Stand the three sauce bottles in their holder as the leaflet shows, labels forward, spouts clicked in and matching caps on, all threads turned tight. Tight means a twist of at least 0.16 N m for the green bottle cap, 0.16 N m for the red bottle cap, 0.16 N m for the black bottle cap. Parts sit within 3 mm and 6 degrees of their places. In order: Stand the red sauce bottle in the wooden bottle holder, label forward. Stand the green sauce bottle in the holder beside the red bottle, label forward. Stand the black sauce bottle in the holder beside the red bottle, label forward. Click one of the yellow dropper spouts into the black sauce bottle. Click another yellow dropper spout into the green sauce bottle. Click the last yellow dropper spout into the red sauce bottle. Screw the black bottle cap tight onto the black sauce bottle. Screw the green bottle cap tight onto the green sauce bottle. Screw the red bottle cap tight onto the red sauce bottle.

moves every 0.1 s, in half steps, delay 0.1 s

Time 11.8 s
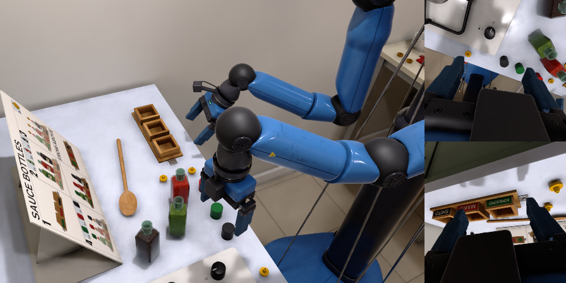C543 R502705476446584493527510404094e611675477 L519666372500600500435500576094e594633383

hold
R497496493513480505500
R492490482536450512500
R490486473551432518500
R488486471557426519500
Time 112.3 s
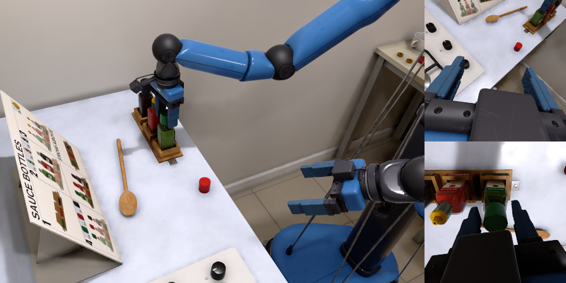C543 R483690469500600500561500421050e559645487 L556653380425557533540500592094e653671393

R498438498500496500500
R494438486500472504500
R492456470500446506500
R491474458500424506500
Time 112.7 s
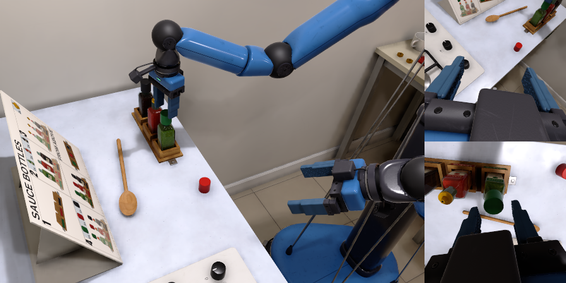C543 R482679467498600500572501431050e558643486 L556653381425557533540500592094e653671393

R491488452502410506500
R497500454502406506500
R505504456502404504500
R513508458504402502500
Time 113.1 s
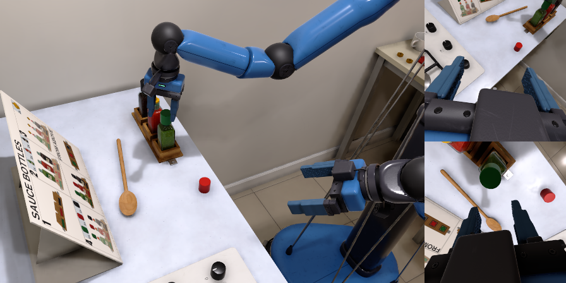C543 R481677456494600498600506501050e557641480 L556653380425557533540500592094e653671393

R521510460506402500500
R527514464506402498500
R531516466504402498500
R532518470504404496500
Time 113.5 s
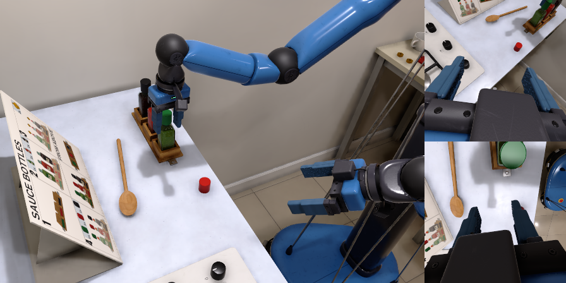C543 R485680449496600499578504562050e559642477 L556653380425557533540500592094e653671393

R532518472504404496500
R532520474502402496500
R534522477502402498500
R534524479502402498500
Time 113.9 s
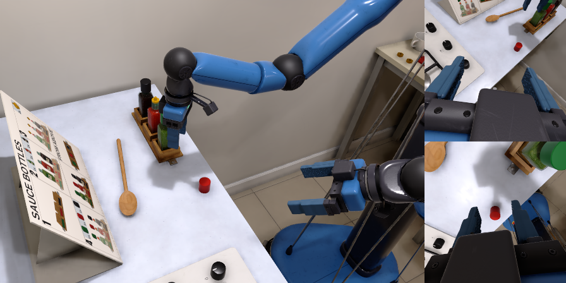C543 R492684443499600499516501599050e563645475 L556653380425557533540500592094e653671393

R534526479502404498500
R534528481500404498500
R536532483500406500500
R540536483500408500500
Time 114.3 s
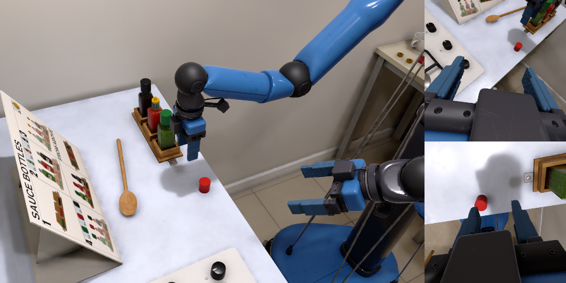C543 R500690438500600500445500584050e568649473 L556653380425557533540500592094e653671393

R542540485500408500500
R542546485500410500500
R542550487500416500500
R532548490498438500500
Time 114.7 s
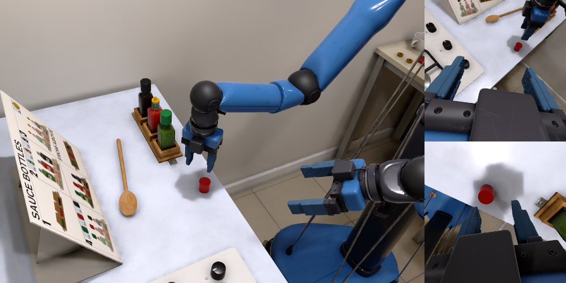C543 R509700434500600500405500530050e576656474 L556653380425557533540500592094e653671393

R520542492498460500500
R510526496500482500500
hold
R500500502500500500500
